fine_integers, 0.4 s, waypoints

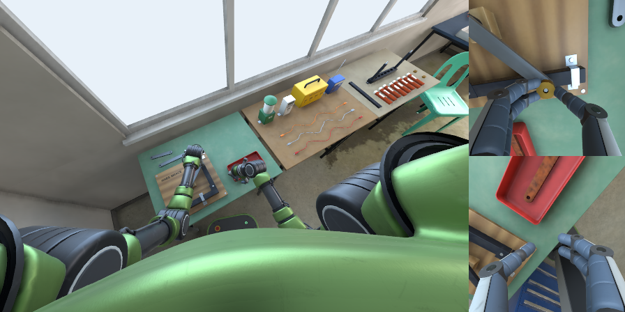R 363 -88 959, 0 0 -100, -50 -87 0, 35, tips 0 -27 145, 12 25 146, -12 25 146. L 543 129 899, -5 1 -100, 100 7 -5, 18, tips 0 18 145, 12 -18 146, -12 -16 146. Base. Camera 95 -12 1827, 43 -8 -90, -18 -98 0
36277,-8756,95887,30339,-8152,69,3502,0,-2678,14507,1151,2540,14636,-1151,2526,14642,54308,12944,89878,-21212,-22644,399,1785,0,1798,14510,1152,-1777,14617,-1151,-1618,14592,0,0,0

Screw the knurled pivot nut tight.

36274,-8717,95894,30336,-8152,74,3474,0,-2689,14501,1152,2478,14623,-1152,2463,14630,54070,12965,89937,-19455,-24196,464,2026,0,2022,14526,1152,-1996,14626,-1152,-1834,14603,18,23,3
